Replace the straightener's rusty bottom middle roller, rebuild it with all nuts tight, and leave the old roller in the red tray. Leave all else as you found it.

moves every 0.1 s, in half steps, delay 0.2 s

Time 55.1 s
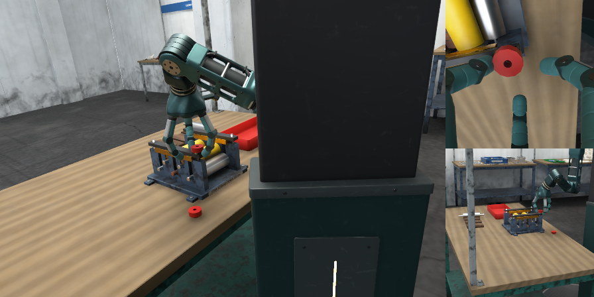C522 R470568430500600501512501401055t500460653i530517652m471517652e533536405

R546500486
R558500500t500507498
R555500518
R538500532t500495501
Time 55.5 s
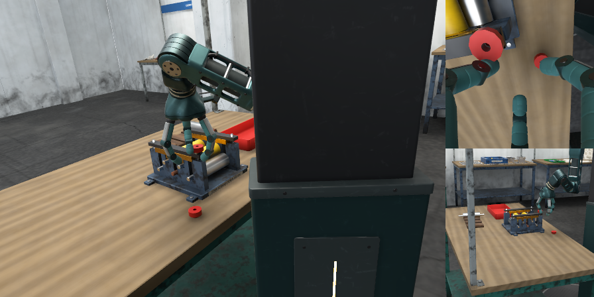C522 R472568424499600501514501401049t500470652i530517652m471517652e537536405

R513502537t500493502
R489502534t500493502
R471502524
R460500512t500494502
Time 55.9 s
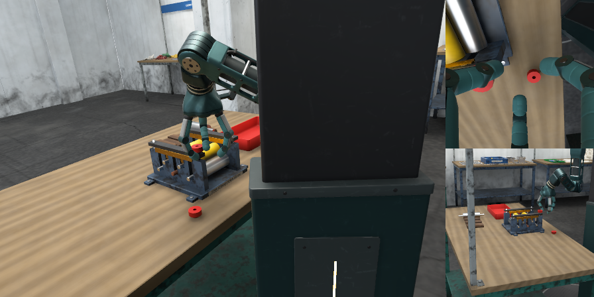C522 R480568429500600500513500401049t500470651i530517652m471517652e542535404

R450498497
R453500483
R466502470t500505499
R486502464t500507499
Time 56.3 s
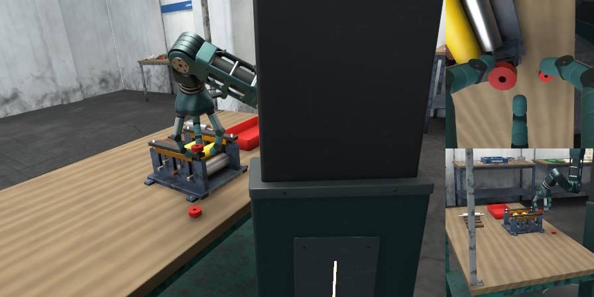C522 R474567432500600501512501401055t500460654i530517652m471517652e536536405

R510500464t500508498
R530498473t500508498
R544500487t500508498
R558500500
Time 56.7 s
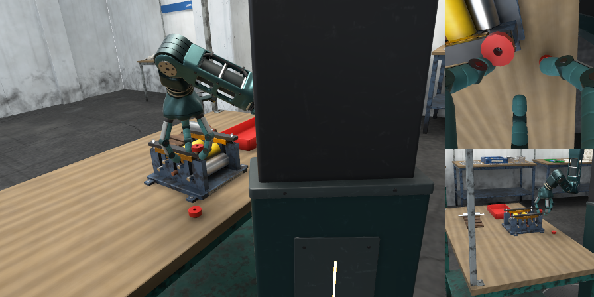C522 R470568426500600501513501401054t500461654i530517652m471517652e533536405

R555500518
R540500531t500494502
R513502537t500492502
R488502532t500493502
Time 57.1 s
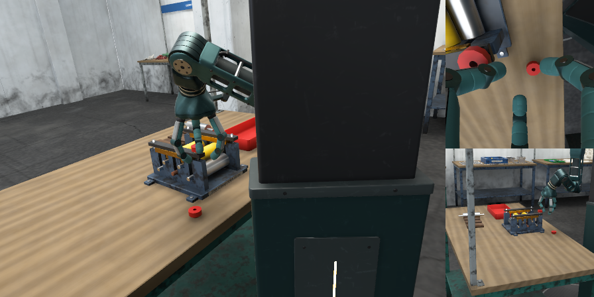C522 R478567425500600501513501401046t500474650i530517652m471517652e541535405

R469502523t500495501
R459498511
R453498495
R456500481
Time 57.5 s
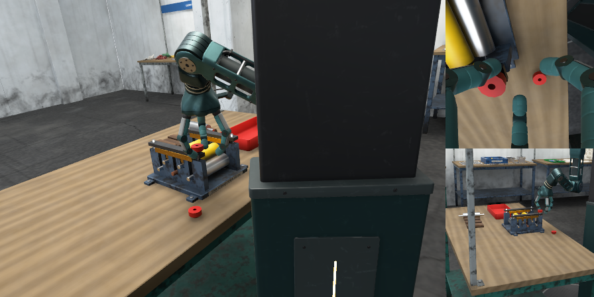C522 R479568432501600500512500401051t500466652i530517652m471517652e540536404

R468502471t500505499
R486502464t500507499
R510500464t500508499
R529500471t500509499
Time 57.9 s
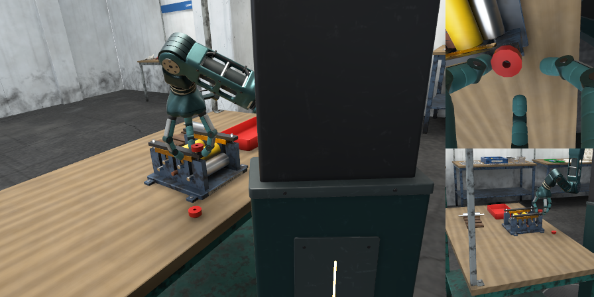C522 R470568430500600501512501401056t500459653i530517652m471517652e533536405

R545500484t500509498
R558500500
R555500518
R539500529t500494502
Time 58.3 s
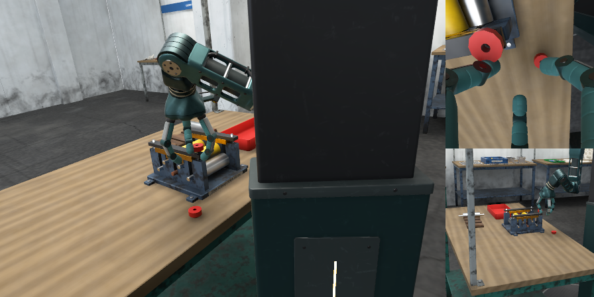C522 R473567424500600501514501401047t500473651i530517652m471517652e539536405

R513502534t500492502
R488502532t500492502
R469502523t500494501
R459498511t500494501
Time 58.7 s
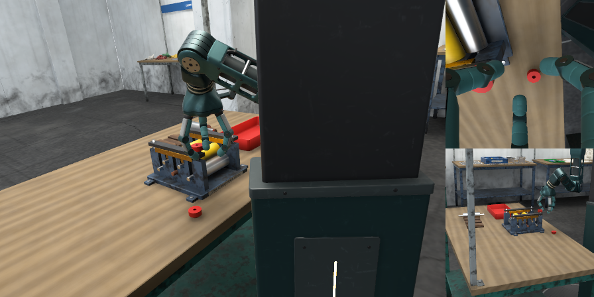C522 R480567430500600500512500401049t500470652i530517652m471517652e541535404

R452498496t500497501
R455502482
R468502471t500504500
R486500464t500506499
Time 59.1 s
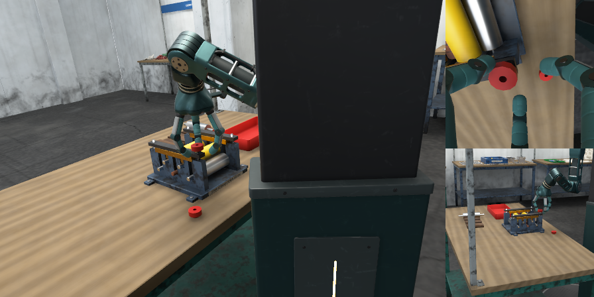C522 R473567432500600501512501401056t500459653i530517652m471517652e534536405

R511498466t500507499
R530500473t500508498
R545500484t500508498
R558500500t500507498
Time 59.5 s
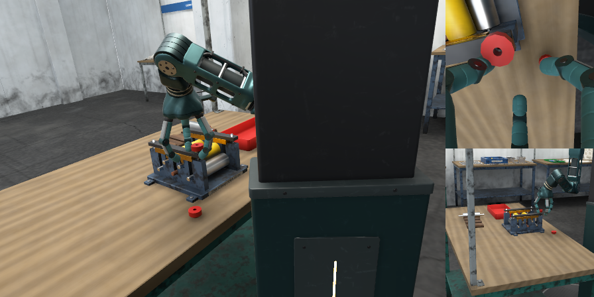C522 R470567426500600501513501401055t500460654i530517652m471517652e533536405

R558500519t500501500
R543500532t500495502
R514502536t500492503
R489502534t500493502
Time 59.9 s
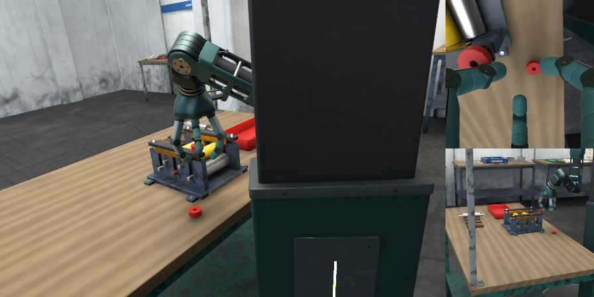C522 R477567425500600501514501401045t500475650i530517652m471517652e541536405

R469502523
R460498512t500496500
R468498502t500498500
Rt500503499
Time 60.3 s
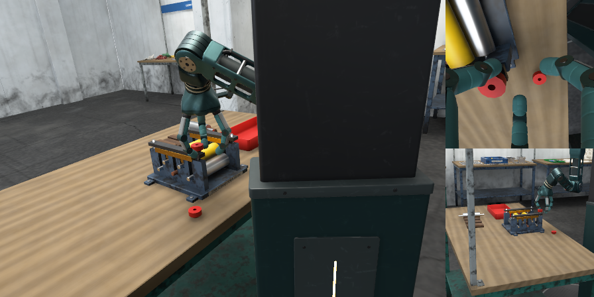C522 R479567432501600500512500401051t500466653i530517652m471517652e540536404

Rt500504499
Rt500506499
R498500497
Rt500507499
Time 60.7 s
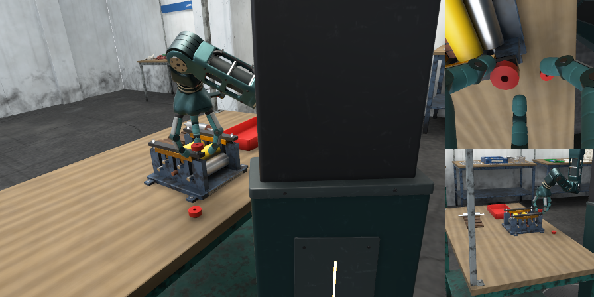C522 R475567433500600501512501401054t500461653i530517652m471517652e536536405

R488500489t500508499
R473500482t500508499
R471500471t500509498
R483500463t500511498
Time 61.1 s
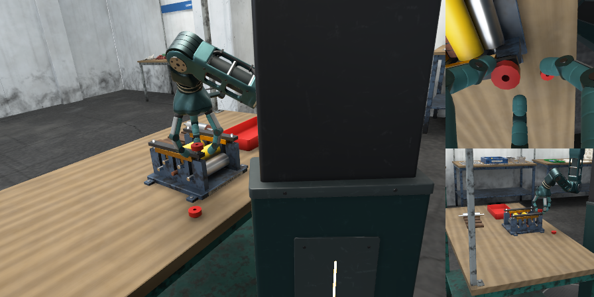C522 R473567432500600501512501401055t500461653i530517652m471517652e534536405

R503500462
R525500469t500507498
R539500483t500502499
R545500499t500499500
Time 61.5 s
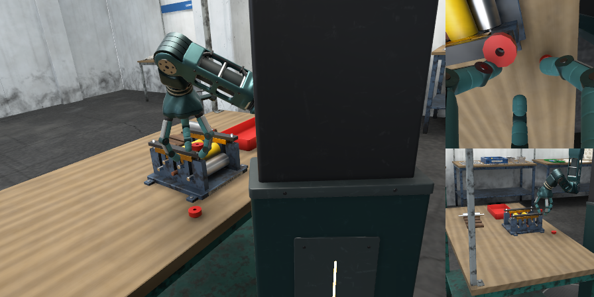C522 R469567427500600501513501401048t500470652i530517652m471517652e533536405

R540502514t500495501
R531502525t500492502
R514502532t500490503
R496502534t500490503
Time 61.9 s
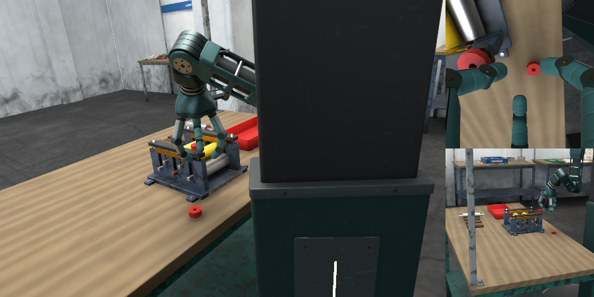C522 R479567426500600501512501401045t500475650i530517652m471517652e542535405

R473500539t500491502
R457500548t500494501
R462498537
R482498519t500501500
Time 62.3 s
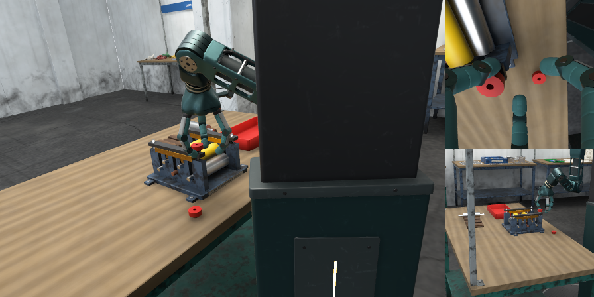C522 R478567432500600500512500401052t500465653i530517652m471517652e540536404

Rt500503499
hold
Rt500502500
hold
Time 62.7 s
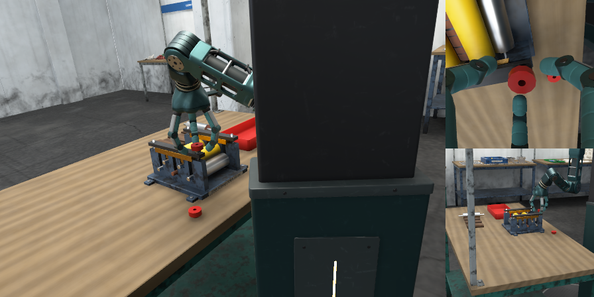C522 R473567437500600500512500401053t500464652i530517652m471517652e534536405

Rt500503500i497499500m503498500
Rt500508500i493496500m508496500
Rt500512500i490494501m510494501
Rt500512500i490494500m510494500
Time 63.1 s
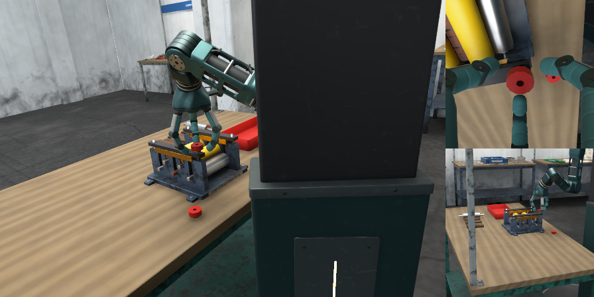C522 R473567437500600500512500401051t500466653i529517652m471517652e534536405

Rt500503500i498499500m501499500
Rt500505498i494496497m507496497
Rt500508497i490494495m511494495
Rt500512495i486492493m515491493
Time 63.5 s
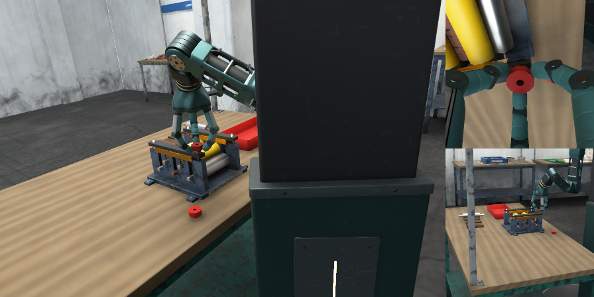C522 R474567437500600500512500401030t500477653i521512653m480512653e534536405

R500500500500492500500m513492494
R500500500500470500500
R500500500500448500500
R500498500500436500500t500509496
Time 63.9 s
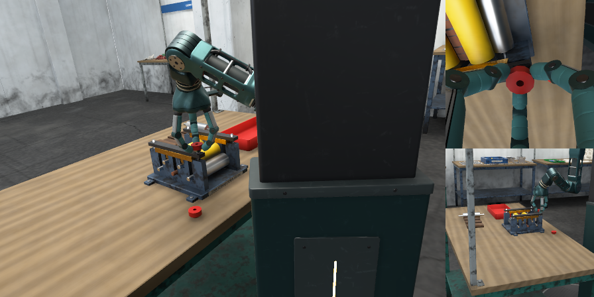C522 R473567437500600500517500401026t500479652i519511651m482511652e536536405

R500498500498434501500
R500500500498434501500
R500492500500444500500
R499472496501466502500
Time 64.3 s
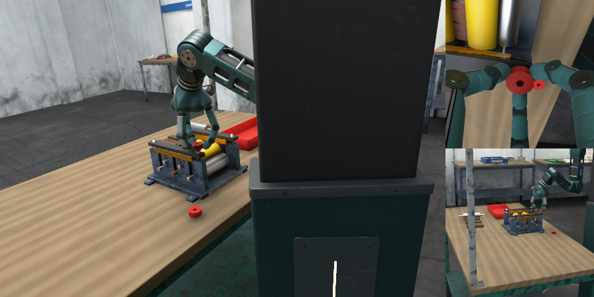C522 R473567437500600500553500415026t500479652i519511651m482511652e540536404

R492464481501486502500
R481490450500492500500
R469522422499492498500
R466548412499490498500
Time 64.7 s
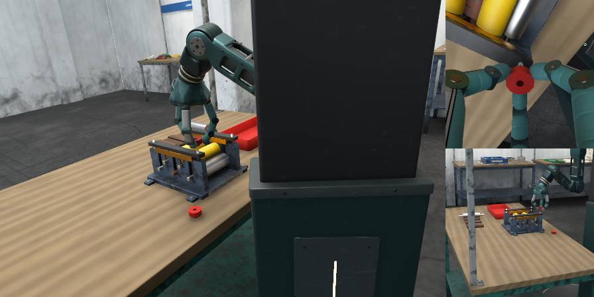C522 R473562436500600500574501433026t500479652i519511651m482511652e541535403

R467558414500488500500
R468564416498486501500
R467564418498486501500
R466566420498486501500
